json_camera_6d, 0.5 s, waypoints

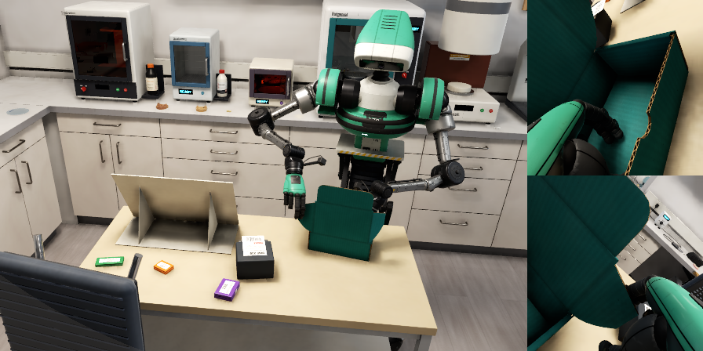R 122 133 1625, -3 96 29, 3 29 -96, 28, tips 15 25 124, 23 69 125, 6 68 125, -10 40 66, -22 40 59. L 318 240 1690, -3 90 44, 85 -21 48, 42, tips 15 -18 125, 23 -74 126, 6 -75 126, -10 -40 66, -21 -39 60. Base. Camera 1818, 3 -89 -45
{"right": {"position": [0.122, 0.133, 1.625], "rotation": [0.999, 0.022, 0.036, 0.028, 0.287, -0.957], "gripper": 0.028, "thumb": [0.015, 0.025, 0.124], "index": [0.023, 0.069, 0.125], "middle": [0.006, 0.068, 0.125], "ring": [-0.010, 0.040, 0.066], "little": [-0.022, 0.040, 0.059]}, "left": {"position": [0.318, 0.240, 1.690], "rotation": [-0.526, -0.390, 0.756, 0.850, -0.214, 0.481], "gripper": 0.042, "thumb": [0.015, -0.018, 0.125], "index": [0.023, -0.074, 0.126], "middle": [0.006, -0.075, 0.126], "ring": [-0.010, -0.040, 0.066], "little": [-0.021, -0.039, 0.060]}, "base": [0.000, 0.000, 0.000]}

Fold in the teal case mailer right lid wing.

{"right": {"position": [0.150, 0.116, 1.686], "rotation": [0.999, 0.021, 0.031, 0.026, 0.211, -0.977], "gripper": 0.028, "thumb": [0.015, 0.025, 0.125], "index": [0.024, 0.068, 0.125], "middle": [0.006, 0.069, 0.125], "ring": [-0.010, 0.040, 0.066], "little": [-0.021, 0.040, 0.059]}, "left": {"position": [0.320, 0.255, 1.699], "rotation": [-0.526, -0.390, 0.756, 0.851, -0.232, 0.472], "gripper": 0.045, "thumb": [0.014, -0.021, 0.124], "index": [0.024, -0.084, 0.126], "middle": [0.007, -0.079, 0.126], "ring": [-0.010, -0.040, 0.067], "little": [-0.021, -0.039, 0.059]}, "base": [0.000, 0.000, 0.000]}
